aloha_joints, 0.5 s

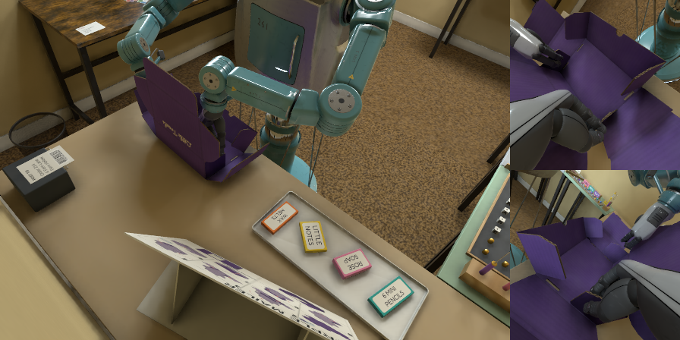R joints 45 37 -48 96 78 -72 -49, 450 -134 47, 1 0 -100, 5 100 0, 0, tips 15 39 124, 21 53 124, 4 53 126. L joints 73 24 -76 98 61 -91 -22, 466 110 100, 14 57 -81, -6 82 57, 0, tips 13 -43 123, 22 -50 126, 3 -52 125. Torso joints 312. Base. Camera 924 574 790, -52 -39 -76, -66 74 8
[1.273, 0.412, -1.334, 1.703, 1.072, -1.591, -0.384, 0.00, 0.013, -0.043, 0.123, 0.022, -0.050, 0.126, 0.003, -0.052, 0.125, 0.783, 0.646, -0.832, 1.684, 1.360, -1.253, -0.847, 0.00, 0.015, 0.039, 0.124, 0.021, 0.053, 0.124, 0.004, 0.053, 0.126, 0.312, 0.000, 0.000, 0.000]

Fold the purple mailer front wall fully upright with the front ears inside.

[1.259, 0.410, -1.342, 1.691, 1.058, -1.573, -0.390, 0.00, 0.014, -0.044, 0.122, 0.022, -0.049, 0.125, 0.004, -0.051, 0.125, 0.780, 0.645, -0.835, 1.676, 1.358, -1.251, -0.850, 0.00, 0.016, 0.051, 0.120, 0.021, 0.047, 0.123, 0.004, 0.045, 0.121, 0.312, 0.000, 0.000, 0.000]
